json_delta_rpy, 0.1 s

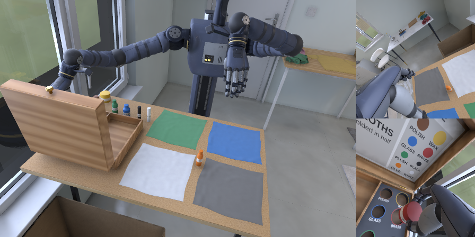R 577 -651 968, 0 1 -100, 89 -45 -1, 41, tips 15 18 124, 24 73 125, 7 73 125, -10 43 56, -22 42 51. L 611 -8 1175, 0 0 -100, -100 0 0, 96, tips 15 12 123, 21 -106 124, 4 -106 125, -13 -107 122, -28 -104 102. Base. Camera 1401 -193 1569, -81 2 -58, -4 99 9

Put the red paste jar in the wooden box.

{"right": {"position": {"x": 0.4, "y": -0.6, "z": -12.2}, "grip": 0.27}}
